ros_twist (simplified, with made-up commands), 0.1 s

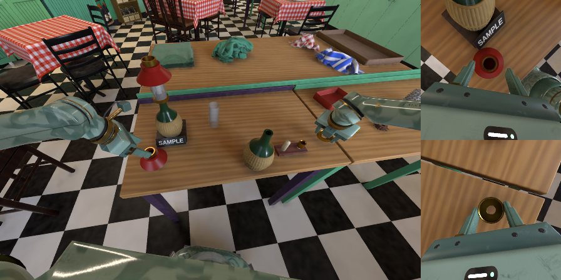R 620 -409 41, 30 -29 -91, -70 -72 0, 54. L 431 276 97, 31 -27 -91, -67 -75 0, 68. Camera 183 9 506, 60 8 -80, 13 -99 0

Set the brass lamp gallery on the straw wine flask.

right_twist: {linear: {x: -0.063, y: 0.103, z: 0.188}, angular: {x: 0.00, y: 0.00, z: 0.00}}
right_gripper: {position: 0.048}
left_twist: {linear: {x: 0.000, y: 0.000, z: 0.000}, angular: {x: 0.00, y: 0.00, z: 0.00}}
left_gripper: {position: 0.068}
